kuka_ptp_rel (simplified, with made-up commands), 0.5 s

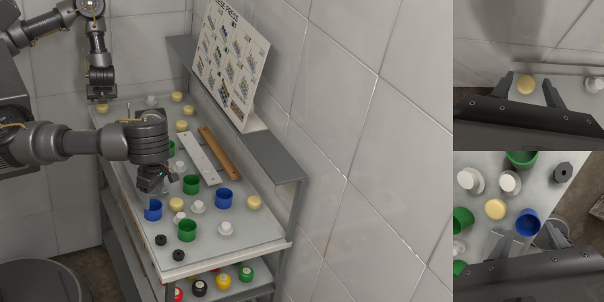R joints 116 46 -127 127 -66 4 40, 426 -320 83, 0 0 -100, -81 -59 0, 67. L joints 114 -1 -144 120 -75 1 93, 465 299 75, 17 66 -73, 97 -25 0, 60. Torso joints 719. Base. Camera -50 -1458 1219, 43 67 -60, 88 -47 9

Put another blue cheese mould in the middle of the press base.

R: PTP_REL {A1 -5.76, A2 0.52, A3 2.37, A4 -1.62, A5 -0.71, A6 -3.69, A7 -1.32}
